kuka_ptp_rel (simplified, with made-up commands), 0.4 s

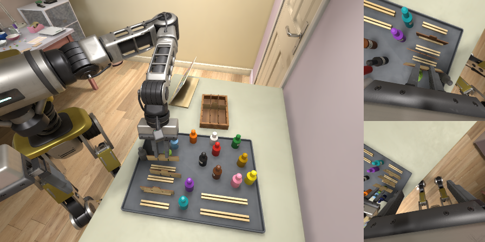R joints 115 11 -90 86 114 -96 76, 403 16 267, 0 0 -100, 0 -100 0, 110. L joints -41 98 33 131 -91 63 4, 357 286 91, 22 -19 -96, -67 -75 0, 23. Torso joints 376. Base. Camera 623 184 560, -54 38 -75, 62 79 -4

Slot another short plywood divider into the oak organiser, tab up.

R: PTP_REL {A1 0.00, A2 -0.04, A3 0.00, A4 -0.06, A5 0.00, A6 -0.02, A7 -0.02}
L: PTP_REL {A1 11.83, A2 -11.17, A3 4.87, A4 -2.33, A5 6.58, A6 19.23, A7 -9.40}
L: GRIP(0.1)
